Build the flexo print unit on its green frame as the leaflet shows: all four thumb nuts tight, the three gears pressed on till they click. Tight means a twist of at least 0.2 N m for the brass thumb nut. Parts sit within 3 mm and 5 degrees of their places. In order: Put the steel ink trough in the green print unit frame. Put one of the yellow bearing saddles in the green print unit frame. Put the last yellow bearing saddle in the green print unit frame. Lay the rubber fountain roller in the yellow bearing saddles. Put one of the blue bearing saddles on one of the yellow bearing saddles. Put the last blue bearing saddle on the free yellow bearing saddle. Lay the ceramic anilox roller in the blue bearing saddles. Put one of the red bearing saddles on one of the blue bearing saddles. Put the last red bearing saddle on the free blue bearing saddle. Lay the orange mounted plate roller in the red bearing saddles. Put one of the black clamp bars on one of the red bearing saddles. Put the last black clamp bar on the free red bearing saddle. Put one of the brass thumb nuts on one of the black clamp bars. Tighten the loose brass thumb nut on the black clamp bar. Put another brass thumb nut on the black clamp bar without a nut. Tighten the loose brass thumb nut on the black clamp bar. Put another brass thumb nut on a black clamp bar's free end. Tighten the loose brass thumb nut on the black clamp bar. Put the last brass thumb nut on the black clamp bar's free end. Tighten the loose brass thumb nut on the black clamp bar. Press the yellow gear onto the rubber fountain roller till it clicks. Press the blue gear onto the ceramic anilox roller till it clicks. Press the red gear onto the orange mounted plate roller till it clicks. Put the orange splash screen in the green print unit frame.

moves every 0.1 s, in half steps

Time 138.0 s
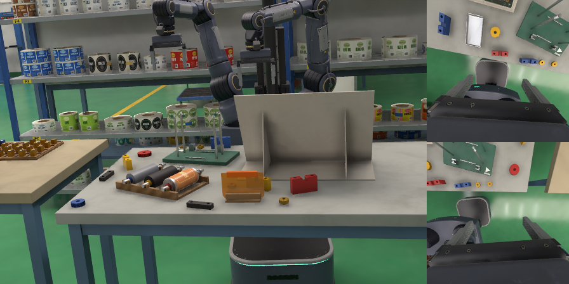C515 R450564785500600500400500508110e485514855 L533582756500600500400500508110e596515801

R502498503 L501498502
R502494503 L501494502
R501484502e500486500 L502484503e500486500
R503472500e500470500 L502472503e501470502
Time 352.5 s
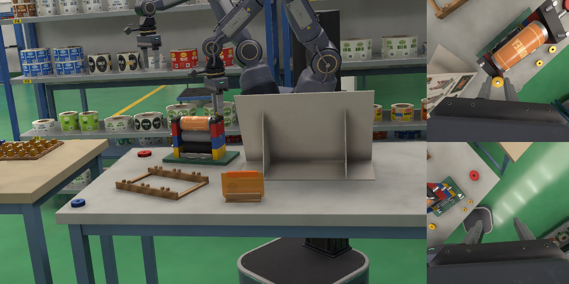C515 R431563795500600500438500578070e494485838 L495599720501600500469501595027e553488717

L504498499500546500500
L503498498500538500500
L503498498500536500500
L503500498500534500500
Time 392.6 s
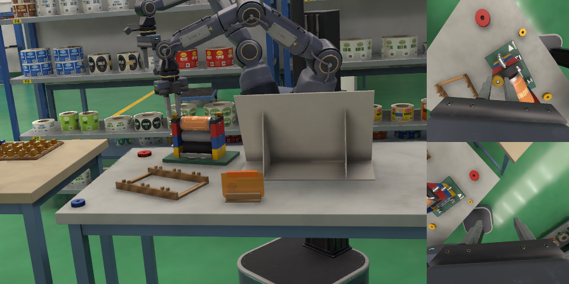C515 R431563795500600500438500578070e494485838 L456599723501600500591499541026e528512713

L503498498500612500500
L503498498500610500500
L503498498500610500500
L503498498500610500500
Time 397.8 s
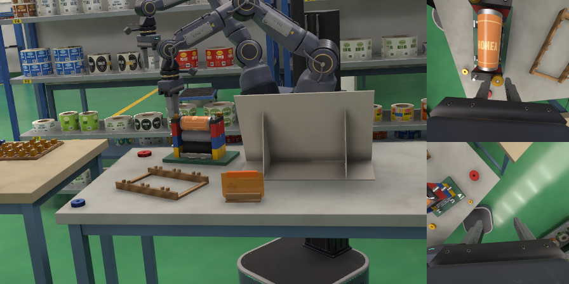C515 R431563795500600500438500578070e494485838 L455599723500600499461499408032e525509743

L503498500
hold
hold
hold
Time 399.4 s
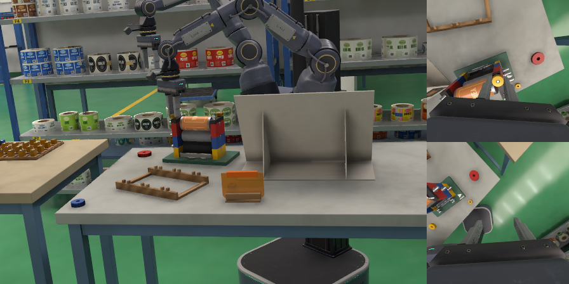C515 R431563795500600500438500578070e494485838 L456599723500600500443500582026e527507726

L502498499500612500500
L502498499500608500500
L502498499500612500500
L502498499502612499500
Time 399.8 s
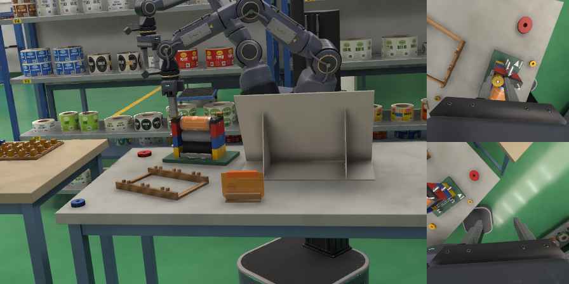C515 R431563795500600500438500578070e494485838 L456599723501600500522500597026e528509720

L502498499502610499500
L502498499501610502500
L502498499501612502500
L502498499501610502500
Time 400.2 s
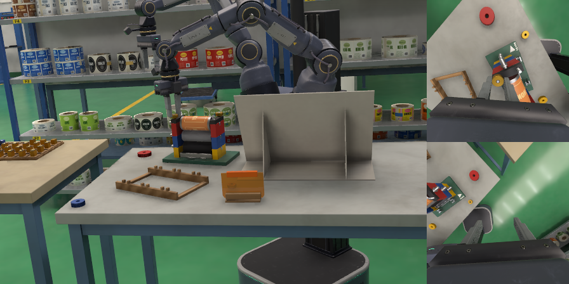C515 R431563795500600500438500578070e494485838 L456599723501600500587499550026e528511714

L502498499500610500500
L503498498500610500500
L503498498500610500500
L503498498500610500500
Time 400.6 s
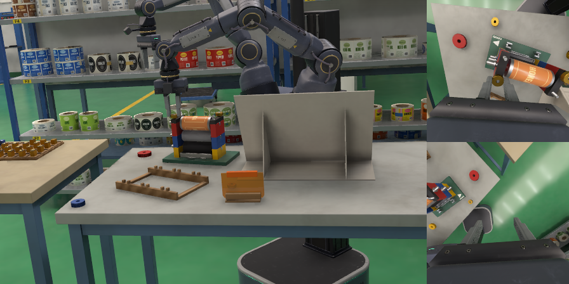C515 R431563795500600500438500578070e494485838 L456599723501600499596499470026e528514709

L503498498500612500500
L503498498500610500500
L503498498500610500500
L503498498500612500500
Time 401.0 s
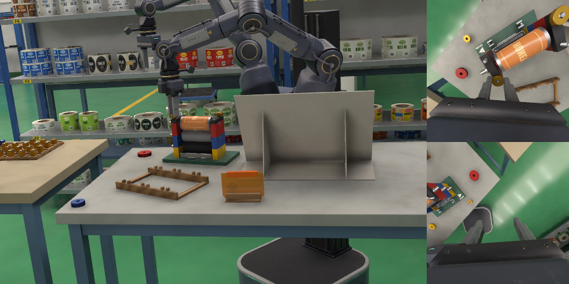C515 R431563795500600500438500578070e494485838 L455599723500600499543499410026e528517705

L503498498500600500500
L503498498500556500500
L503498498500518500500
hold
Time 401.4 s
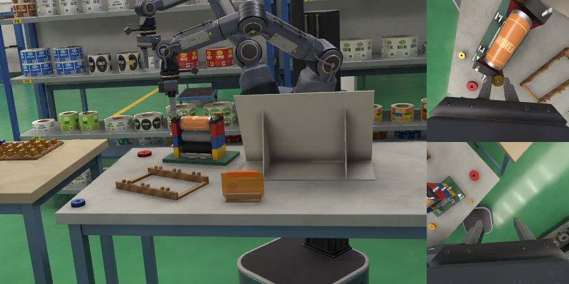C515 R431563795500600500438500578070e494485838 L455599723500600499508499400026e529519703

hold
L503498498500500500515
L503498498500500500507
hold
hold
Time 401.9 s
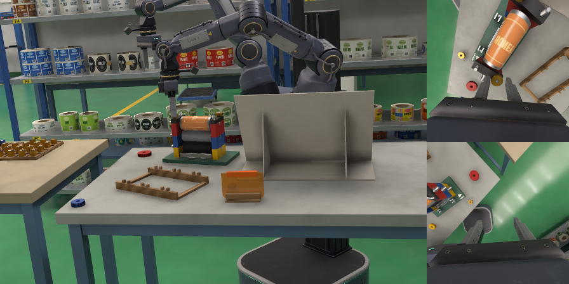C515 R431563795500600500438500578070e494485838 L455599722500600499508499400032e529519702

hold
hold
L503498500500486500500
L503498500500444500500
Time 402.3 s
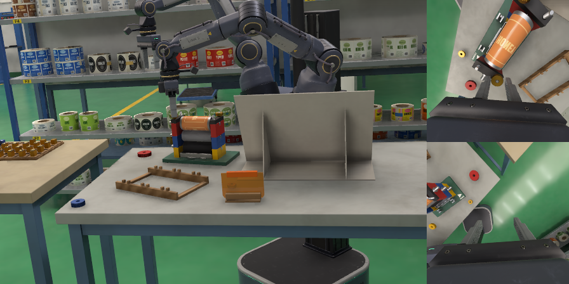C515 R431563795500600500438500578070e494485838 L455599722500600499518499402033e529518703

L503498500500408500500
L504498502500394500500
L504498499500388500500
L504498499500388500500
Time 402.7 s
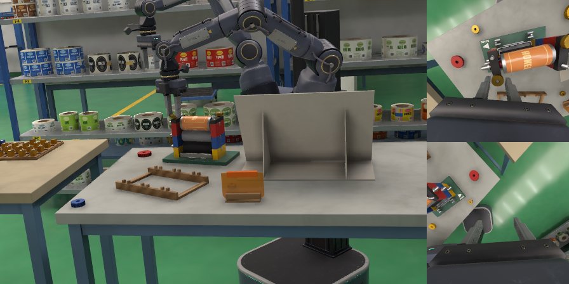C515 R431563795500600500438500578070e494485838 L456599723501600500583499444033e528515707

L503498500498390501500
L503498500498390501500
L503498500500388500500
L503498500500388500500
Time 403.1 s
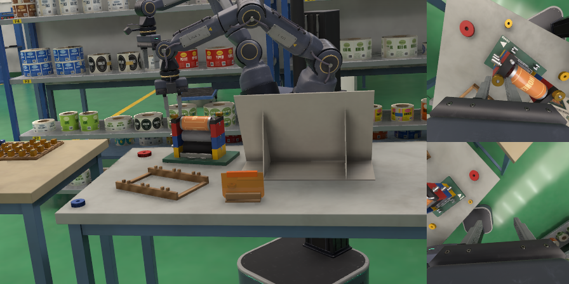C515 R431563795500600500438500578070e494485838 L456599723501600500597499523033e528512712

L504498499500388500500
L503498500500388500500
L503498500500388500500
L503498500500390500500
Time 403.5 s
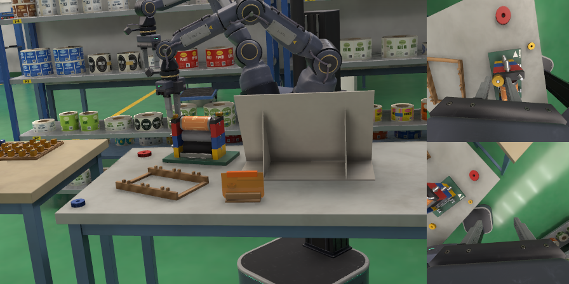C515 R431563795500600500438500578070e494485838 L456599723501600501549499587033e528510717

L504498499500388500500
L503498498500388500500
L503498500498390501500
L503500500498392501500
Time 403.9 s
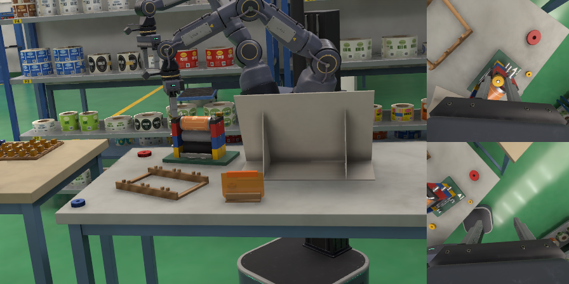C515 R431563795500600500438500578070e494485838 L456599723500600500469500595033e528508723

L503498500500388500500
L502498499500390500500
L502498499500388500500
L503498500500388500500
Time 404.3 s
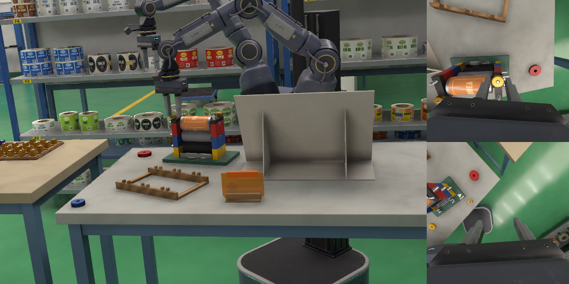C515 R431563795500600500438500578070e494485838 L455599723500600501409500541033e527507729

L503498500500388500500
L503500500500392500500
L503500500498390501500
L504498499498388501500
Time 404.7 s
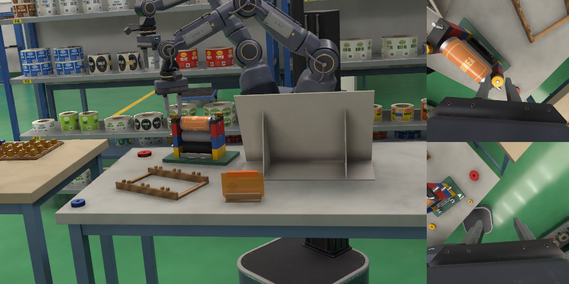C515 R431563795500600500438500578070e494485838 L455599723500600500408500461033e526507736

L504498499500390500500
L503498500500390500500
L502498499500406500500
L502498499498446501500
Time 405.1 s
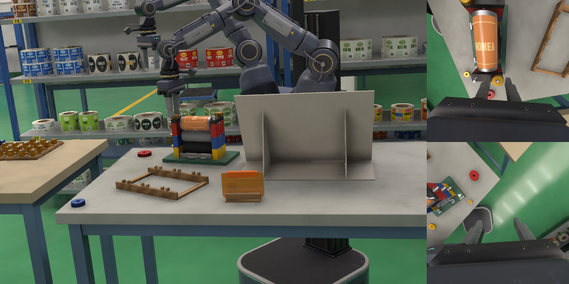C515 R431563795500600500438500578070e494485838 L455599723500600500458500409033e525509743

L504500499500482500500
L504500499500498500500
L504498499500500500468
L503498500
hold
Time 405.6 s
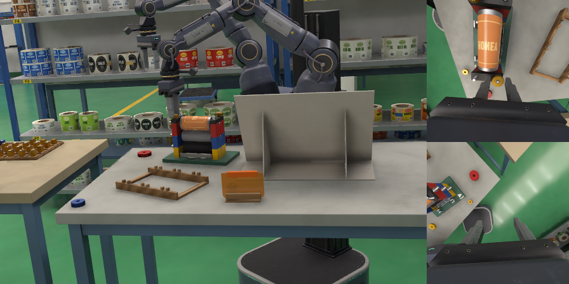C515 R431563795500600500438500578070e494485838 L456599723500600500461500408033e525509743

hold
hold
hold
L502498499500514500500
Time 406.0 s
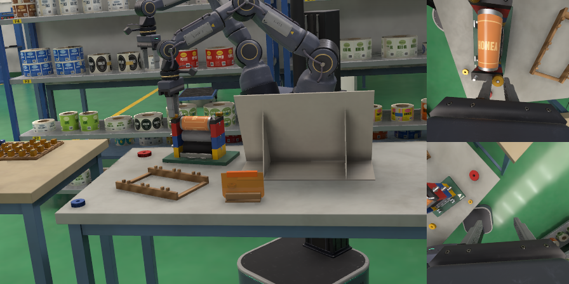C515 R431563795500600500438500578070e494485838 L456599723500600500461500408026e525509743

L502498499500556500500
L502498499501594502500
L502498499501606502500
L502498499501610502500
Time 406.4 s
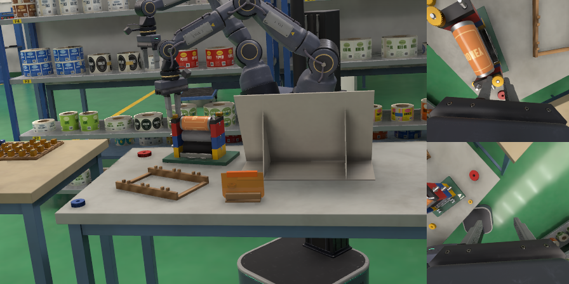C515 R431563795500600500438500578070e494485838 L456599723500600500417500444026e526508738

L502498499500610500500
L502498499500610500500
L502498499501610502500
L502498499503610500500
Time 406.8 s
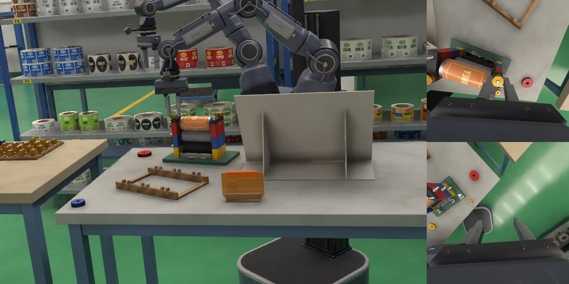C515 R431563795500600500438500578070e494485838 L456599723500600500403500524026e527507731

L503498498500610500500
L503498498500612500500
L503498498500610500500
L502498499500610500500
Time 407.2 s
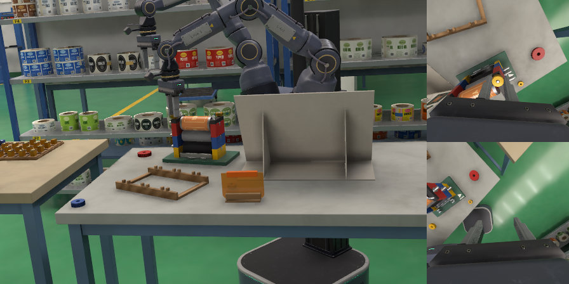C515 R431563795500600500438500578070e494485838 L456599723500600501451500587025e527508725

L503498498500612500500
L503498498501612502500
L503498498501610502500
L503498498500608500500
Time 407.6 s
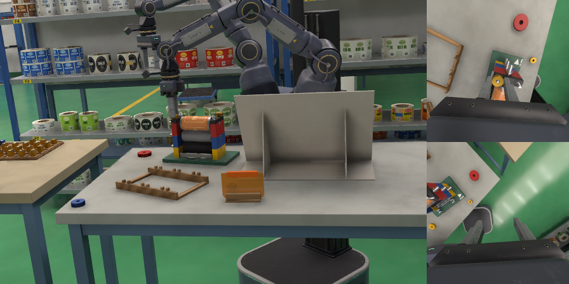C515 R431563795500600500438500578070e494485838 L456599723500600500532500595026e528509718

L503498498500610500500
L503498498500612500500
L503498498500610500500
L503498498500612500500
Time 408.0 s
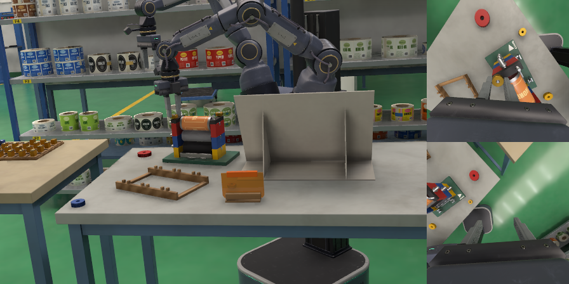C515 R431563795500600500438500578070e494485838 L456599723500600500592500540025e528512713

L503498498500610500500
L503498498500610500500
L503498498500610500500
L503498498500610500500
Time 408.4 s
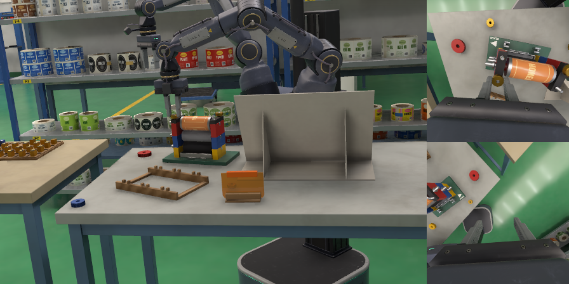C515 R431563795500600500438500578070e494485838 L456599723500600500592500460025e528515708

L503498498500610500500
L503498498500610500500
L503498498500612500500
L503498498500598500500
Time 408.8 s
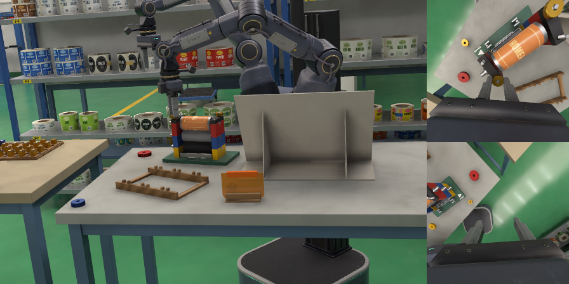C515 R431563795500600500438500578070e494485838 L456599723500600500533500406025e528518704

L503498498500558500500
hold
hold
L503498498500498500514
L503498498500498500507
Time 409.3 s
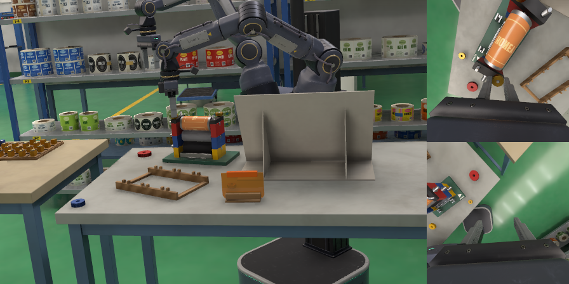C515 R431563795500600500438500578070e494485838 L456599723500600500508500400025e528519702

hold
hold
hold
L503500500500468500500
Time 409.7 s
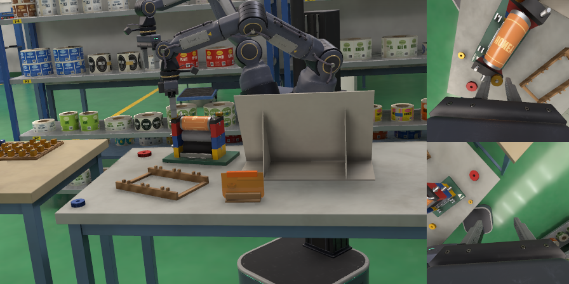C515 R431563795500600500438500578070e494485838 L456599722500600500511500401032e529519702

L504500502500426500500
L504498502500400500500
L503498500498396501500
L502498499498394501500
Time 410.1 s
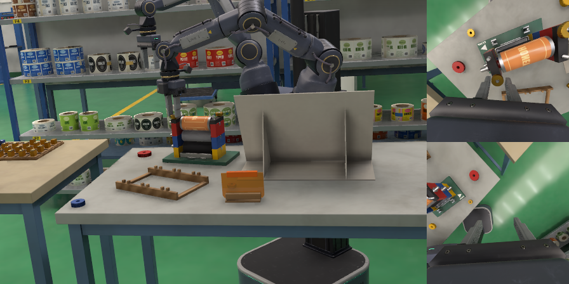C515 R431563795500600500438500578070e494485838 L455599722500600499574499433032e528516706

L503498500500392500500
L504498499500394500500
L503498500500394500500
L503498500500396500500
